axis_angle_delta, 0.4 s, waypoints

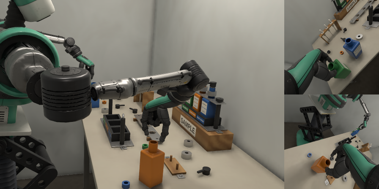R 375 -407 960, 0 -1 -100, -30 95 -1, 28, tips 15 18 124, 15 76 125, 6 44 74, -10 40 66, -22 39 59. L 458 467 931, -1 1 -100, -89 46 1, 11, tips 15 -29 124, 16 -65 125, 6 -44 65, -9 -41 57, -21 -39 53. Base. Camera -45 -1045 1293, 48 83 -27, 87 -49 6

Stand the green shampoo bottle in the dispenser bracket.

right position: 0.0 0.0 0.0; thumb: 0.0 0.0 0.0; middle: -0.1 0.0 0.0; ring: 0.0 0.0 -0.1; little: 0.1 0.1 0.0
left position: -1.5 -2.0 7.0; rotation: 0.00 -0.01 -1.00 7.0; gripper: 0.0; thumb: 0.1 -1.3 -0.4; index: 0.2 1.1 -0.3; middle: 0.0 -0.1 -0.3; ring: -0.1 -0.1 -0.1; little: 0.0 -0.1 0.0
base: 0.0 0.0 0.0
